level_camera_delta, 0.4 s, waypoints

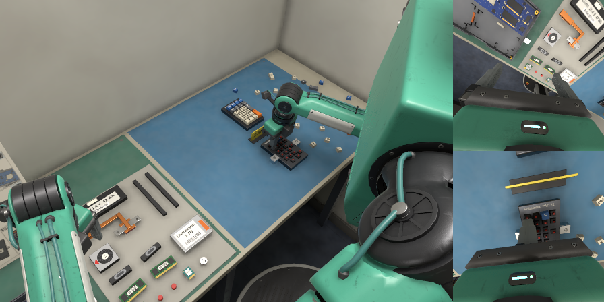R 210 898 816, -6 100 6, 73 0 69, 0. L -250 687 295, 0 100 0, 39 0 92, 110. Base. Camera 943, 4 76 65, 100 -6 0

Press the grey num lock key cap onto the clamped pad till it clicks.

R503475505501503501501 L500499501500500500500 B500500500
